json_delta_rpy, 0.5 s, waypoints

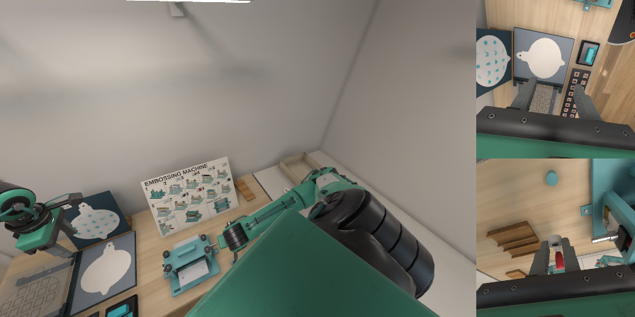R 372 -256 90, 34 -15 -93, 42 91 0, 21. L 608 158 333, 0 0 -100, -95 31 0, 59. Base. Camera 116 -59 843, 54 -52 -66, -69 -73 0

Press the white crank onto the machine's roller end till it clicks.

{"right": {"position": {"x": -1.6, "y": 1.6, "z": 24.2}, "rotation": {"roll": 6.0, "pitch": 13.1, "yaw": -14.8}, "grip": 0.00}, "left": {"position": {"x": -0.1, "y": 0.0, "z": 0.2}}, "base": {"forward": 0.2, "left": 0.2, "turn_left": 0.0}}
